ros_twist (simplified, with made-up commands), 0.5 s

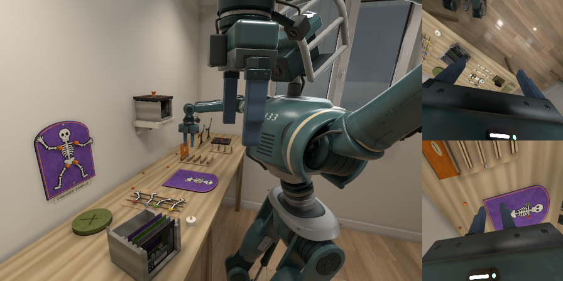R 337 -549 158, 1 1 -100, -89 46 0, 30. L 292 337 474, 0 0 -100, 0 100 0, 110. Base. Camera 370 621 537, -13 -95 -29, -99 13 3

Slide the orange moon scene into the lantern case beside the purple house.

right_twist: {linear: {x: -0.034, y: -0.225, z: -0.007}, angular: {x: 0.00, y: 0.00, z: 0.08}}
right_gripper: {position: 0.030}
left_twist: {linear: {x: 0.000, y: 0.000, z: 0.000}, angular: {x: 0.00, y: 0.00, z: 0.00}}
left_gripper: {position: 0.110}
cmd_vel: {linear: {x: 0.000, y: 0.000}, angular: {z: 0.000}}
